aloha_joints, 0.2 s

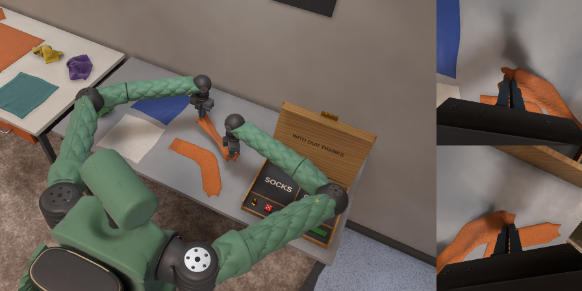R joints 86 39 -91 109 -95 87 -50, 728 -98 902, 0 0 -100, -86 -51 0, 4. L joints 85 33 -88 85 -95 88 -132, 889 134 904, 0 0 -100, -7 -100 0, 4. Torso joints 624. Base. Camera -274 -430 2258, 59 23 -78, 41 -91 4
[1.489, 0.578, -1.544, 1.492, -1.650, 1.541, -2.298, 0.04, 1.496, 0.683, -1.584, 1.906, -1.653, 1.527, -0.881, 0.04, 0.624, 0.000, 0.000, 0.000]

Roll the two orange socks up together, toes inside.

[1.500, 0.592, -1.536, 1.552, -1.641, 1.560, -2.236, 0.03, 1.510, 0.713, -1.574, 1.945, -1.636, 1.542, -0.900, 0.04, 0.624, 0.000, 0.000, 0.000]
